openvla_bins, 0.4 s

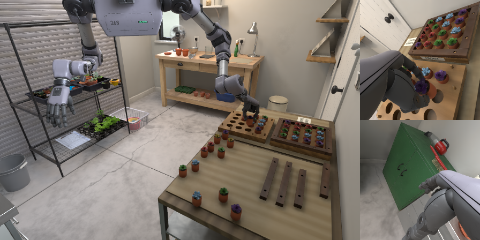R -491 -8 916, 2 88 47, 5 47 -88, 96, tips 15 -12 123, 26 105 124, 5 106 125, -16 106 122, -40 102 103. L 370 -14 1107, 3 88 46, -95 17 -26, 16, tips 14 -25 124, 22 -67 125, 5 -45 62, -12 -43 56, -28 -41 51. Base. Camera 622, -2 -89 -46

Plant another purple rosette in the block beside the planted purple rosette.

128 128 128 128 128 128 255 128 128 128 128 128 128 128 128 128 128 128 128 128 128 128 129 145 138 128 128 128 3 128 128 128 128 128 128 128 128 128 128 128 128 128 128 128 128 128 128
